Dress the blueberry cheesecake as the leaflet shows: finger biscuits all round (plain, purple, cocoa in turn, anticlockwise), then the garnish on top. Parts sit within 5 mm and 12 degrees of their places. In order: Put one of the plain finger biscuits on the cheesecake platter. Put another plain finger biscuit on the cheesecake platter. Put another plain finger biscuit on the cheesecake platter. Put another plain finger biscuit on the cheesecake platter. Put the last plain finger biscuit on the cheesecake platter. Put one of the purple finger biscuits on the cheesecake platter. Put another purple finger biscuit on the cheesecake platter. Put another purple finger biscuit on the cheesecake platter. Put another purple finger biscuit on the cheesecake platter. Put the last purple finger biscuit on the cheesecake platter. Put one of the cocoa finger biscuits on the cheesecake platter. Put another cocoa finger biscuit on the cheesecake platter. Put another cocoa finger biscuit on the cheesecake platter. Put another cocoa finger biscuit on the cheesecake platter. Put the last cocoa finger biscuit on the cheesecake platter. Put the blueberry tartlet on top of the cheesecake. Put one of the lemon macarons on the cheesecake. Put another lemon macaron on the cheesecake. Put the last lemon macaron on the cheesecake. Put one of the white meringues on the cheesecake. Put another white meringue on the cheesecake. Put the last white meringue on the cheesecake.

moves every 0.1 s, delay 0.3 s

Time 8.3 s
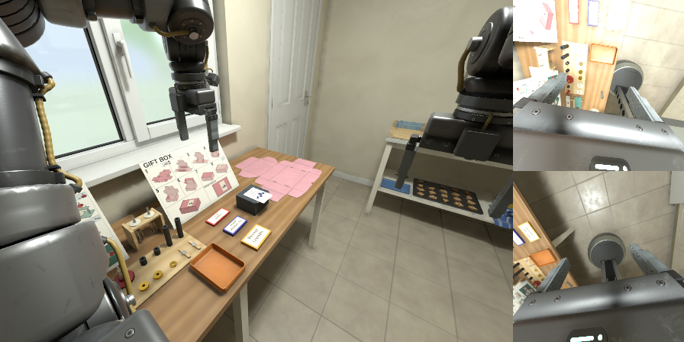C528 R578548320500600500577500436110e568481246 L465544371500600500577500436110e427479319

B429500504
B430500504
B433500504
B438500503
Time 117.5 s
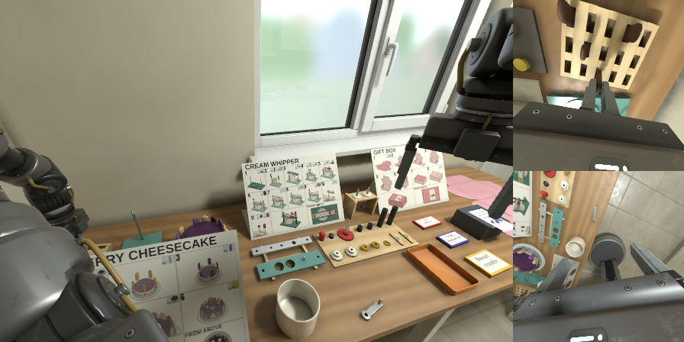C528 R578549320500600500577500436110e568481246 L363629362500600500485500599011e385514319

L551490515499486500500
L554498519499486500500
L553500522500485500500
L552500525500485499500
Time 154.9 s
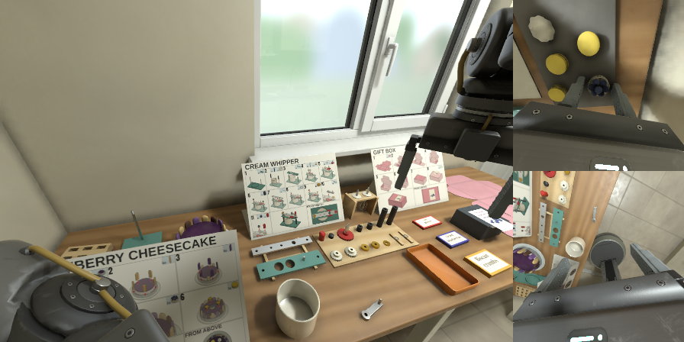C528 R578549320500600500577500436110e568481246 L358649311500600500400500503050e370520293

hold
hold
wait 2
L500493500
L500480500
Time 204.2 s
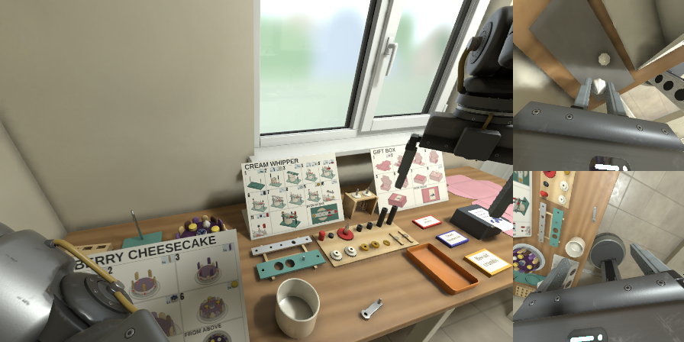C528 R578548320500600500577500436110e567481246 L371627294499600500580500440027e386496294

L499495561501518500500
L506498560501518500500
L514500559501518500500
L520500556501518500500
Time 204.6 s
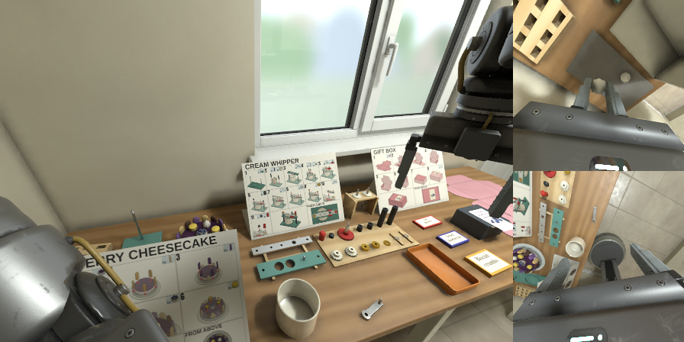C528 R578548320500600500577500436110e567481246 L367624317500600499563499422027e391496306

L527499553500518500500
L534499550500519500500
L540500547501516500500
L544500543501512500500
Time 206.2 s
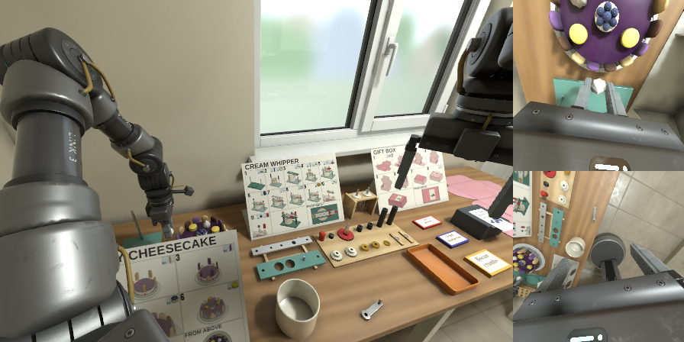C528 R578549320500600500577500436110e567481246 L431625377499600500524500403027e419502342

hold
hold
hold
L500500500
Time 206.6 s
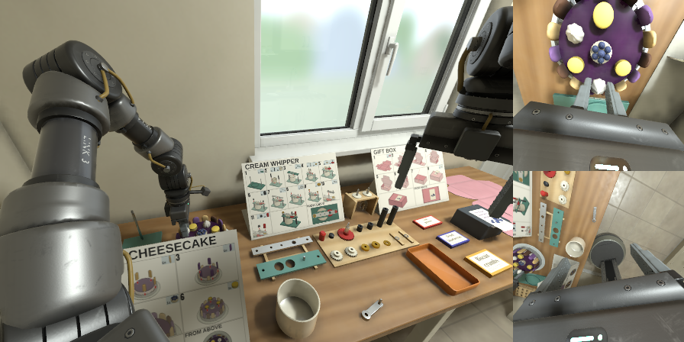C528 R578548320500600500577500436110e568481246 L441627380500600500524500403027e424506347

hold
L500504500
L500512499
L500517499
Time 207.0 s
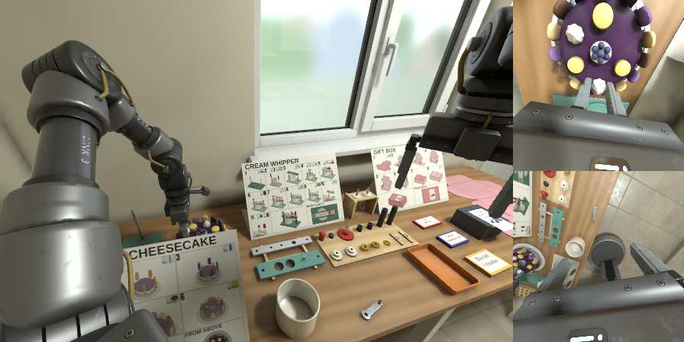C528 R578548320500600500577500436110e568481246 L441627380500600500524500403027e424506347

L500518500
L500514500
L500509500
L500504500
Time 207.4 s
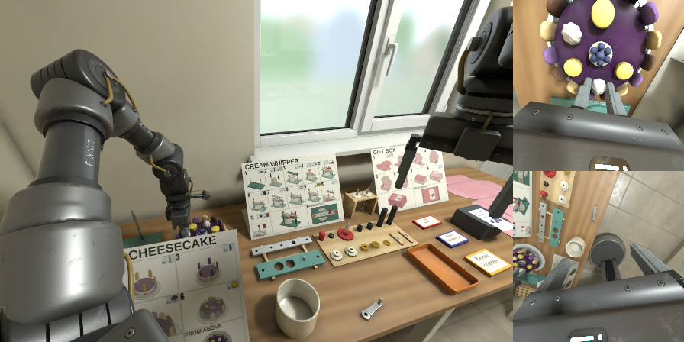C528 R578548320500600500577500436110e568481246 L441633380500600500524500403027e424510349

hold
hold
hold
L500500499500500500508
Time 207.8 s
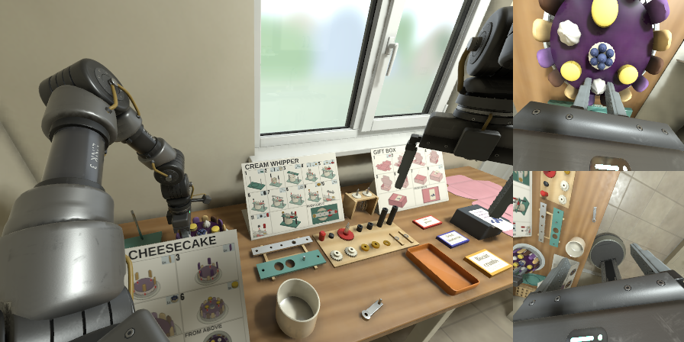C528 R578548320500600500577500436110e568481246 L441636380500600500524500403027e423512351

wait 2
L500500500
L500493500
L500479500
L493469498
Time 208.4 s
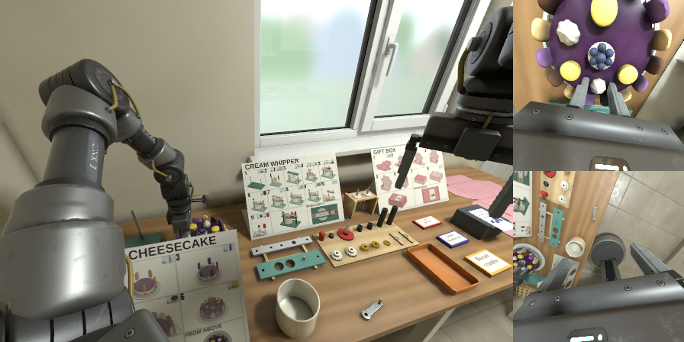C528 R578548320500600500577500436110e568481246 L441636380500600500524500403035e423512351

L480469493e488476478
L463478487500500500505e479481476
L451489484e472488476
L446497481e469495476
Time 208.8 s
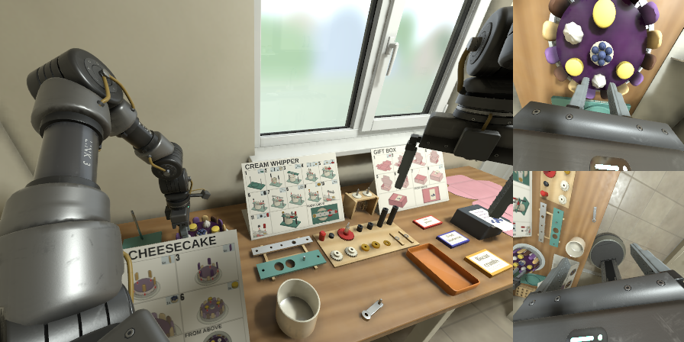C528 R578548320500600500577500436110e567481246 L439627379500600500524500403035e420505345

L445500479500500499500e470497476
L446500476
L446500473500500499500
L448500471500500498500
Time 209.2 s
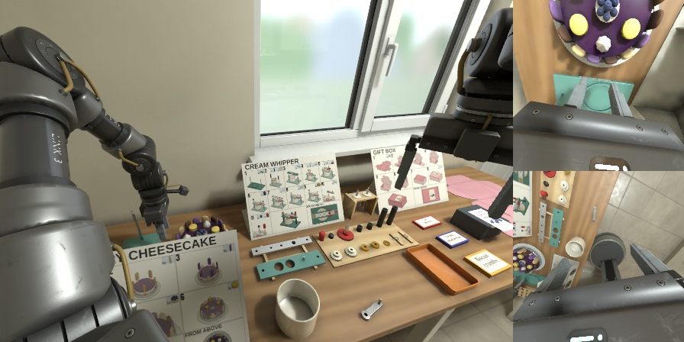C528 R578548320500600500577500436110e568481246 L423623374500600500524500403040e412502337

L449500470500500498500
L451500467501500498500e483496476
L454499463
L459499458500500498500
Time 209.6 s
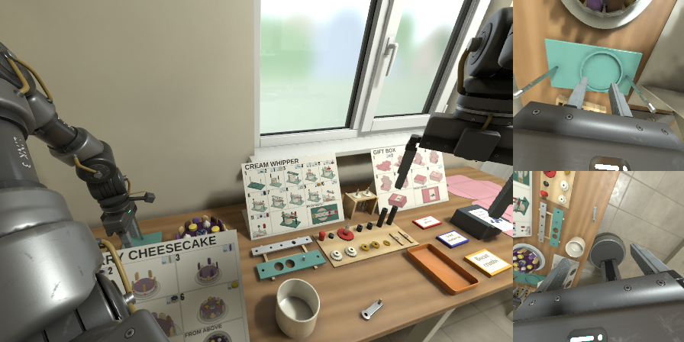C528 R578548320500600500577500436110e568481246 L401623364503600500524500403040e401501327

L463499455500501498500
L467501451501501498500
L474502447501500498500
L484504444500500498500
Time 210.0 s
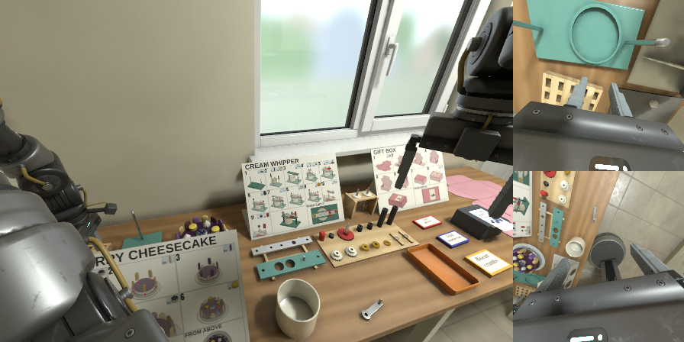C528 R578548320500600500577500436110e568481246 L382623347506600501523500403040e393499314

L492505442500500498500
L500508441500500498500
L507511443500500498500
L513517445500501498500
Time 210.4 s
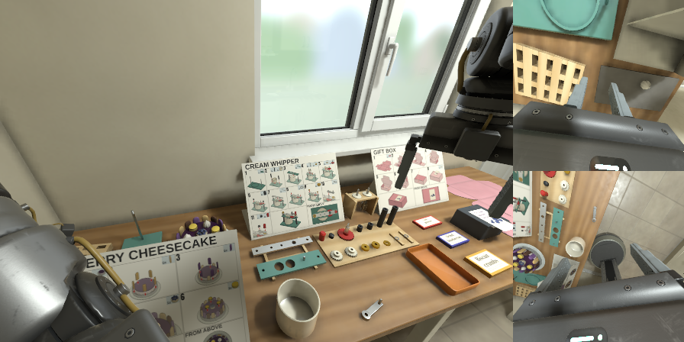C528 R578548320500600500577500436110e568481246 L373624329509600503523500403040e389498305

L516523448500501498500
L515529459
L511532473500500499500
L506526487
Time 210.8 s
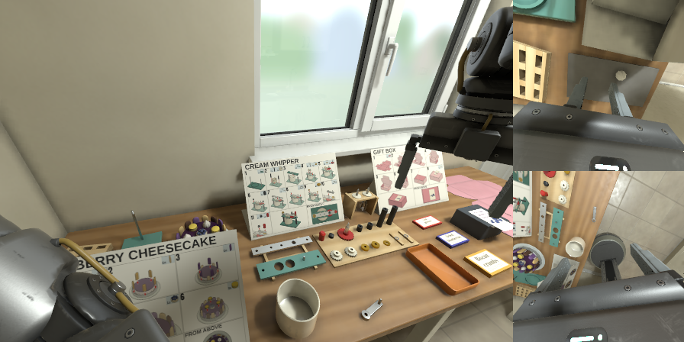C528 R578548320500600500577500436110e568481246 L376630304512599503522500402040e382500293

L502514496
hold
hold
hold
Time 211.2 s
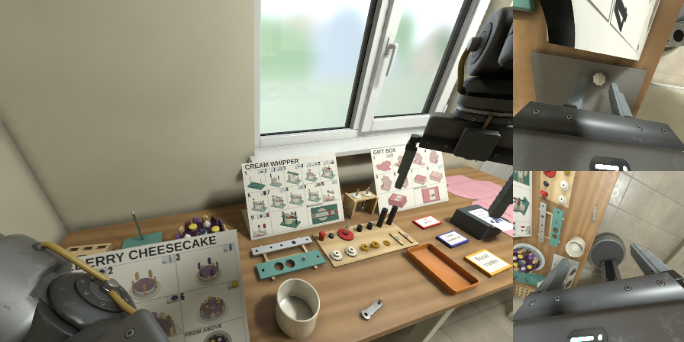C528 R578548320500600500577500436110e568481246 L380640295514599504522501402040e376508290

hold
hold
L501509499499504500500
L501517499499507500500
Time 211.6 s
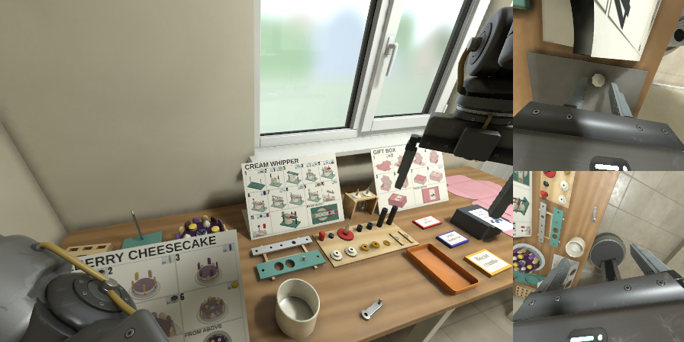C528 R578548320500600500577500436110e567481246 L379641294513599503522500402040e375509291

L501520500500506500500
L500516500
L500511500
L500506499
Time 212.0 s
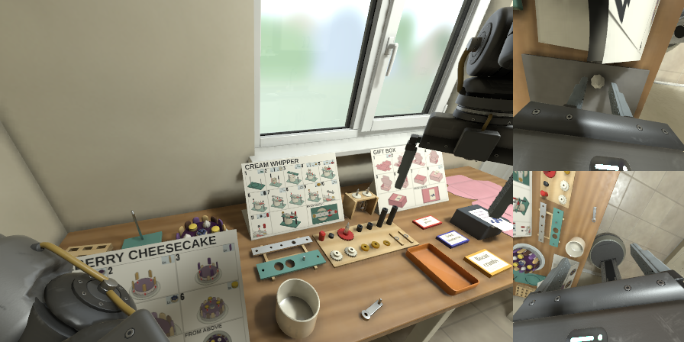C528 R578548320500600500577500436110e567481246 L380645294514599502516499401040e373514293

hold
L500501500
hold
L500500500500500500485
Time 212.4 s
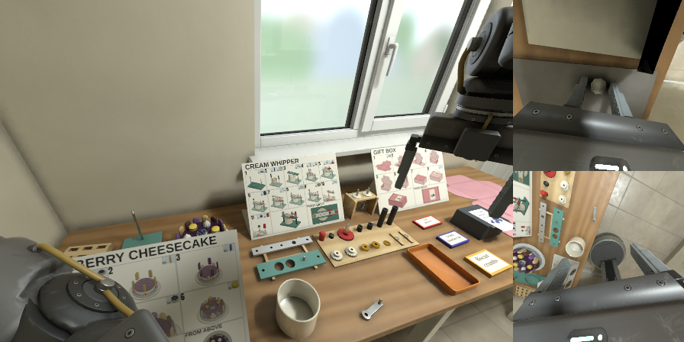C528 R578548320500600500577500436110e568481246 L380649294514599502515500401040e372517294

hold
hold
hold
L500492500
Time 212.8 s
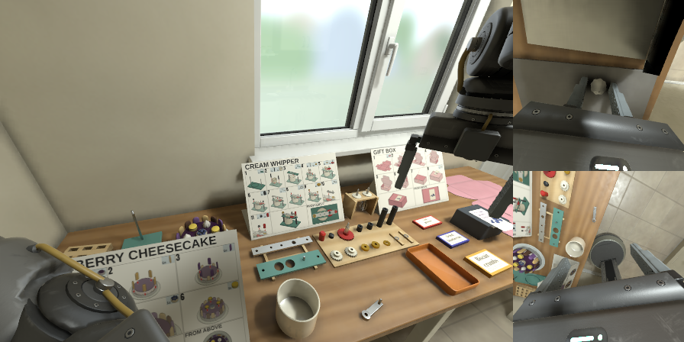C528 R578548320500600500577500436110e568481246 L380650294514599502515500401040e372517294

L500478500
L499463505500501500500
L496453513500503500500
L492456526500505499500
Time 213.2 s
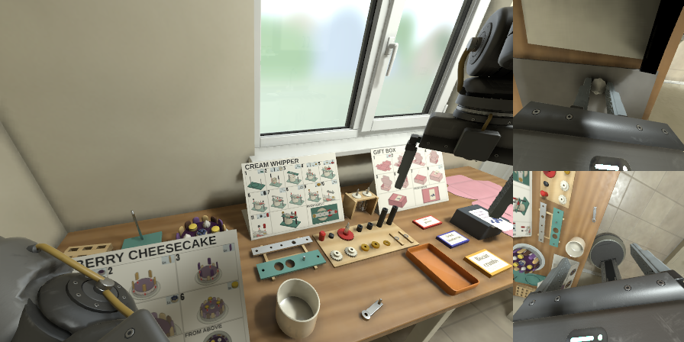C528 R578548320500600500577500436110e568481246 L380648294514599502515500401027e373514293

L488465541500507499500
L488477552500509499500
L490485558500509500500
L496490560500509500500
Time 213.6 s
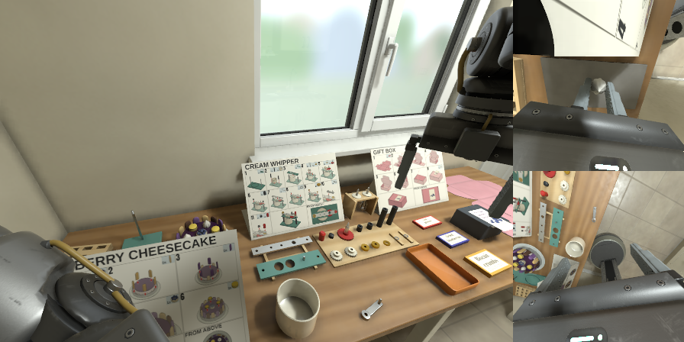C528 R578548320500600500577500436110e567481246 L378633299513599501512500401027e381501294

L503493559500509500500
L511495558501509500500
L519497557501509500500
L527499554500510500500
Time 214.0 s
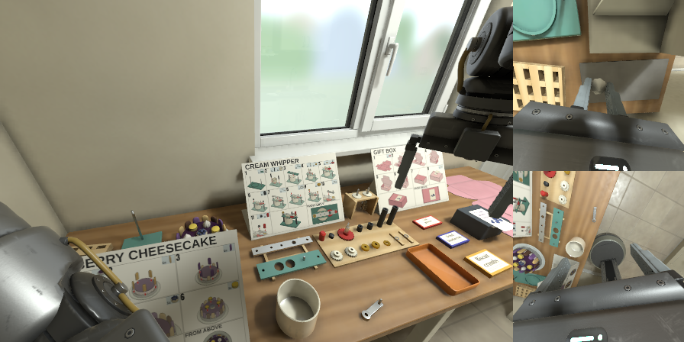C528 R578548320500600500577500436110e568481246 L374625321514599499500499400027e388498303

L535500549500509500500
L541500543501509500500e516504527
L546500537501509500500
L550499532500510500500
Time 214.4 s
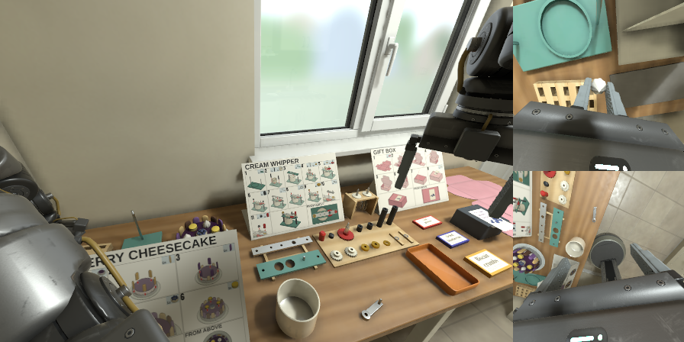C528 R578548320500600500577500436110e568481246 L381624343514599497487499401027e392500315

L554499529500509500500
L556500526500509500500
L556500522501509499500e521503522
L558500520501510499500
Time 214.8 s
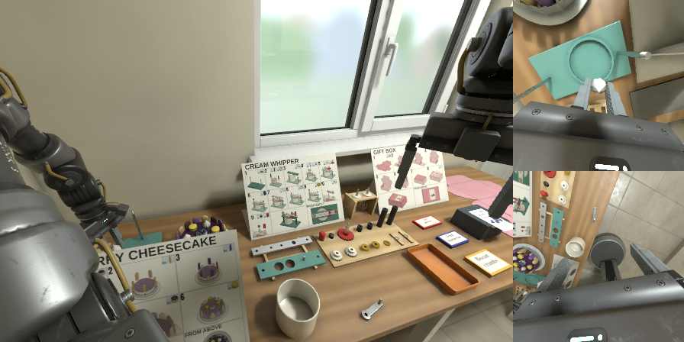C528 R578548320500600500577500436110e568481246 L398624359513599496474499403027e398502325

L558499517500509500500
L559499515500509500500
L560499513500508500500
L560500511500506499500e534502521
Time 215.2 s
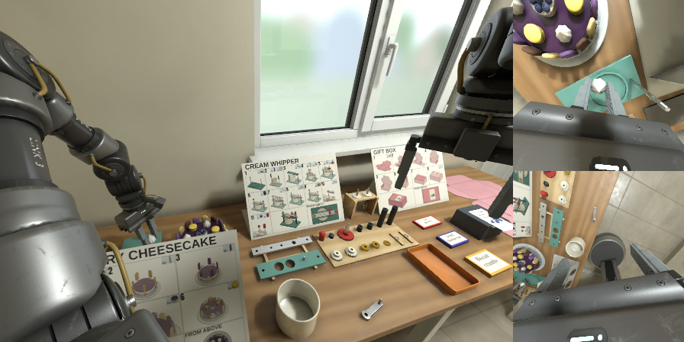C528 R578548320500600500577500436110e568481246 L423624369513599494461500408027e409503336

L560500510
L554503509e529507518
L544508507e518514517
L528510504e509514513
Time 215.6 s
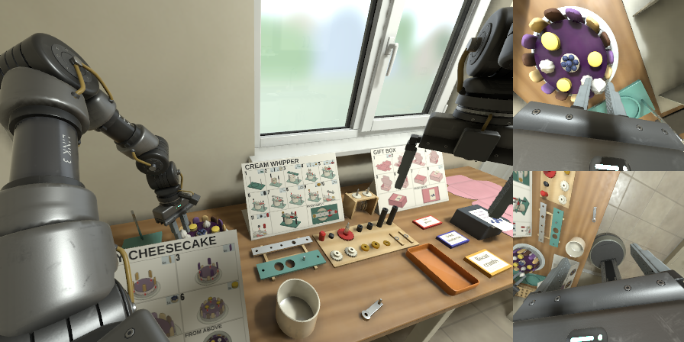C528 R578548320500600500577500436110e568481246 L447624375512599492452499412027e422504345

L513507502e503508507
Le500503502
hold
hold
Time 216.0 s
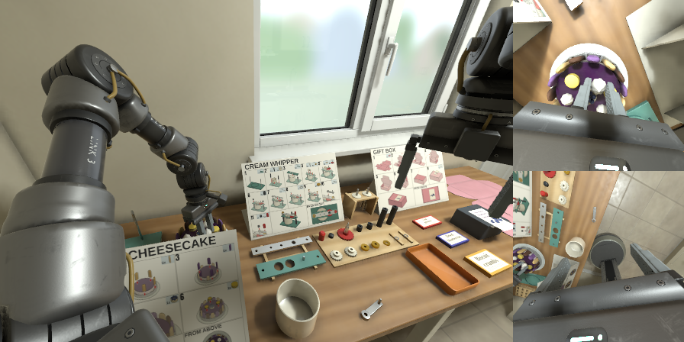C528 R578548320500600500577500436110e567481246 L462627377512599492452499412027e428509350

hold
hold
L500508500501501500500
L501515499
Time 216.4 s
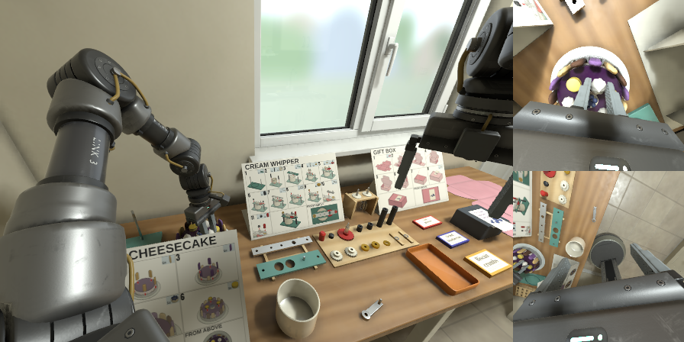C528 R578548320500600500577500436110e568481246 L462627377512599493452499412027e428509350

L501518499
L501515500
L500511500
L500507499
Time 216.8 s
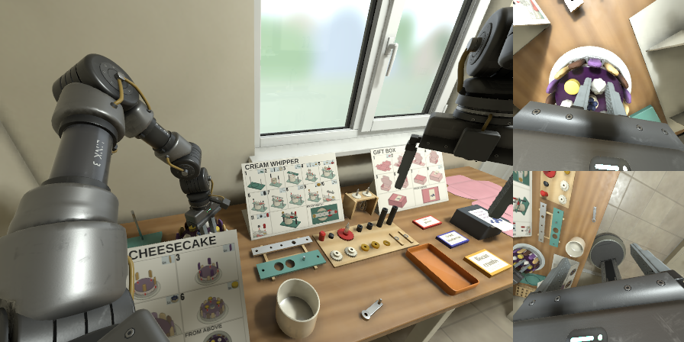C528 R578548320500600500577500436110e568481246 L462631377512599493451500413027e428511352

L500503500
hold
hold
hold
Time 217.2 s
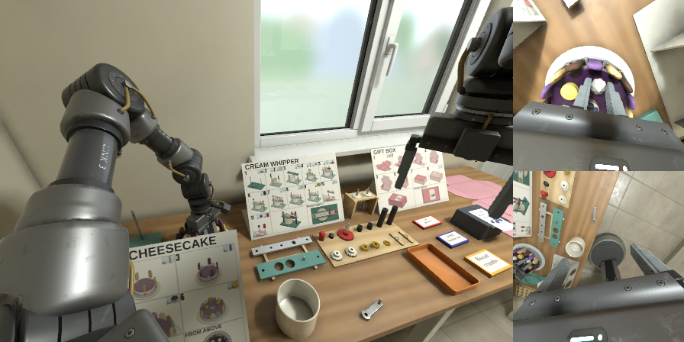C528 R578548320500600500577500436110e568481246 L463635377512599493451500413027e429514354

L500500499500500500508
hold
hold
hold
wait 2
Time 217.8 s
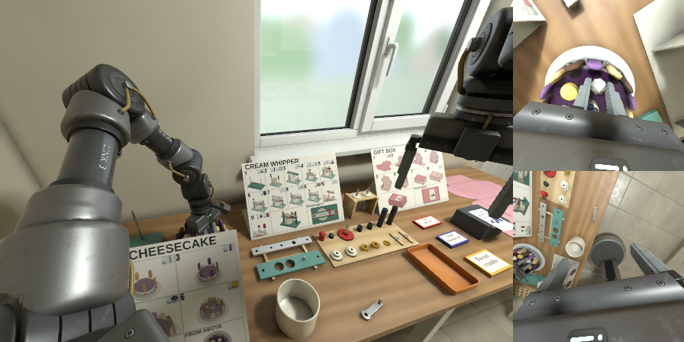C528 R578548320500600500577500436110e568481246 L462636377512599493451500413035e429514354

L500493500
L500480500
L500463500
L499449499e489469476
L495441499e482469471
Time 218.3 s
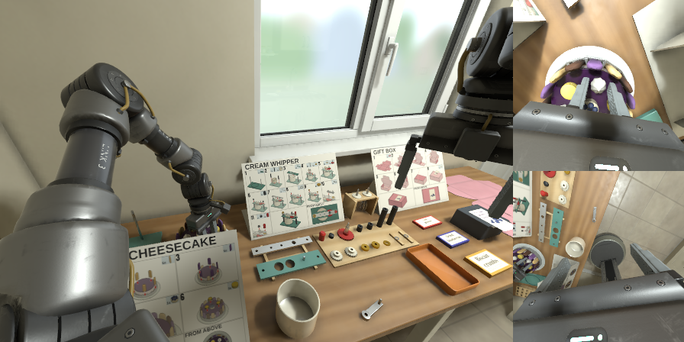C528 R578548320500600500577500436110e568481246 L462633377512599493451500413035e428512352

L489439499e479471468
L478445499499500501540e476476467
L465453499499500501540e474481467
L459467499500500500540e470492472
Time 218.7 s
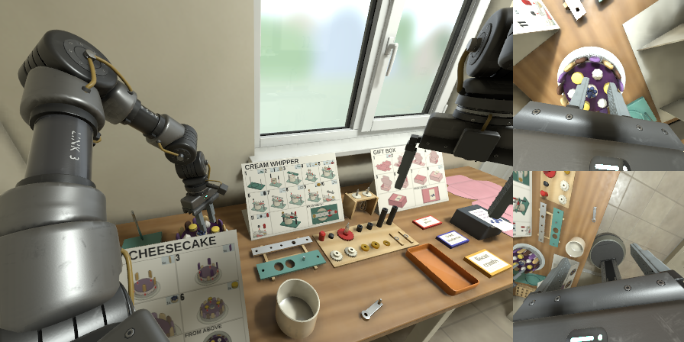C528 R578549320500600500577500436110e567481246 L461614377513599494451501413035e424503345

L460481499500500500538e472499479
L470493499e482502489
L485498500e493501496
hold
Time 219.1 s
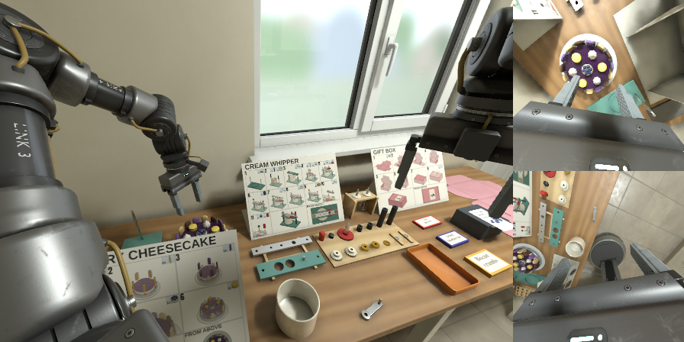C528 R578548320500600500577500436110e568481246 L446597377513599494451501413080e410496330

hold
hold
hold
hold
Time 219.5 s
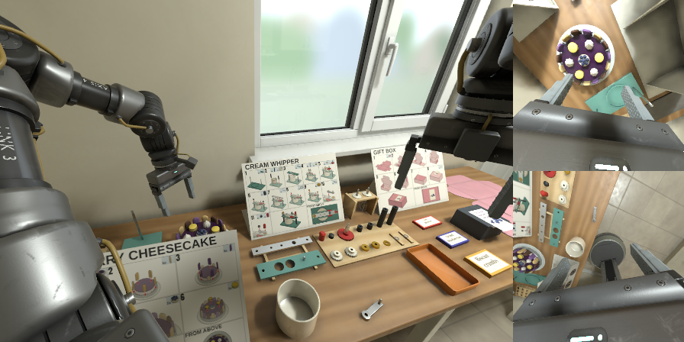C528 R578549320500600500577500436110e568481246 L443596376512599493451500413090e408496329

hold
hold
hold
hold
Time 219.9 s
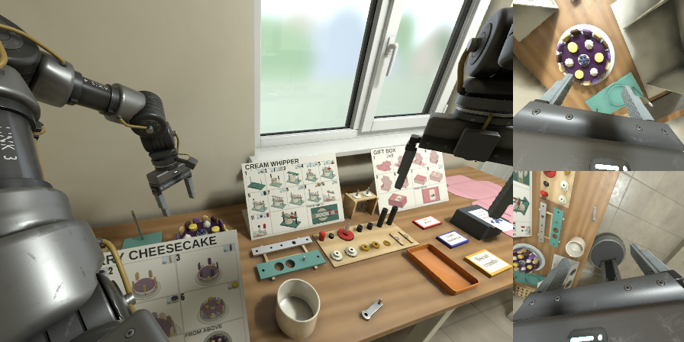C528 R578548320500600500577500436110e568481246 L443596376512599493451500413090e408496329

hold
hold
hold
hold
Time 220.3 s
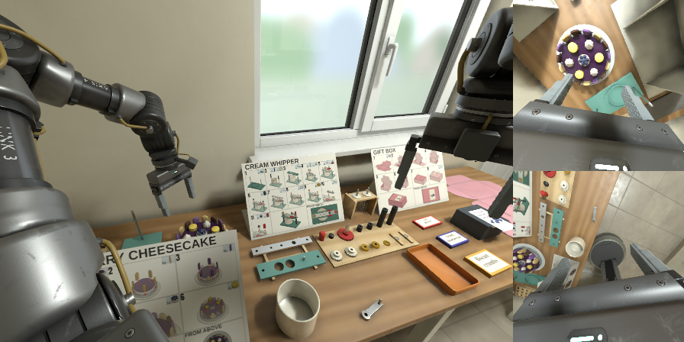C528 R578548320500600500577500436110e568481246 L443596377512599493451500413090e408496329

hold
hold
hold
hold
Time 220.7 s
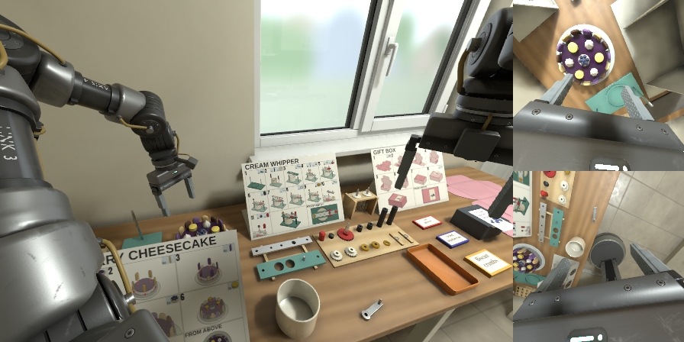C528 R578548320500600500577500436110e568481246 L443596376512599493451500413090e408496329

done
